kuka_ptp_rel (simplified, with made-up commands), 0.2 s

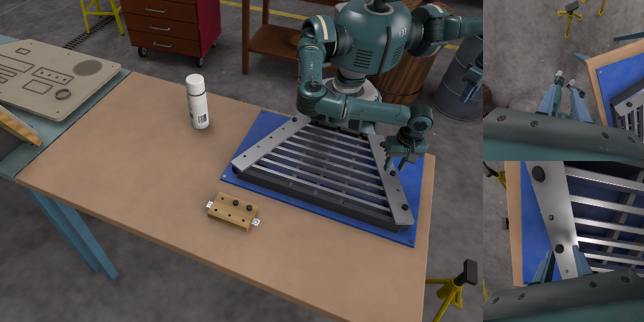R joints 89 23 -87 86 -91 93 75, 498 -73 104, 0 -1 -100, -20 -98 1, 34. L joints 123 65 -102 129 112 -96 86, 325 247 209, 0 0 -100, 38 -92 0, 28. Torso joints 469. Base. Camera 1094 -680 936, -65 12 -75, 18 98 0

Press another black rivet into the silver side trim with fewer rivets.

R: PTP_REL {A1 0.28, A2 6.49, A3 0.51, A4 3.38, A5 0.40, A6 0.64, A7 -3.10}
L: PTP_REL {A1 -0.01, A2 0.13, A3 -0.02, A4 0.01, A5 -0.04, A6 -0.01, A7 -0.11}
